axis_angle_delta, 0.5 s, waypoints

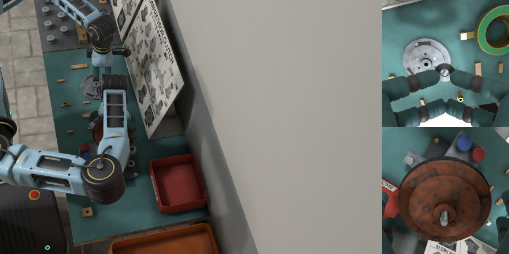R 401 -111 181, 0 -1 -100, -51 86 0, 112, tips 19 -74 126, 19 74 126, -19 74 126, -19 -74 126. L 440 150 124, 0 -1 -100, -29 -96 1, 9, tips 19 12 110, 19 -14 110, -19 -6 108, -19 7 108. Base. Camera 136 -960 1553, 30 48 -82, 93 -35 13

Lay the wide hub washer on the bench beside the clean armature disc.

right position: 0.0 0.0 -0.1; rotation: 0.90 -0.44 -0.06 0.3; thumb: 0.0 0.0 0.0; index: 0.0 0.0 -0.1; middle: 0.0 0.0 -0.1; ring: 0.0 0.0 0.0
left position: 3.1 13.7 -7.3; rotation: 0.02 -0.02 1.00 10.1; gripper: 0.0; thumb: 0.0 -0.4 -0.2; index: 0.0 0.5 -0.3; middle: 0.0 0.2 -0.2; ring: 0.0 -0.2 -0.1
base: 0.0 0.0 0.0
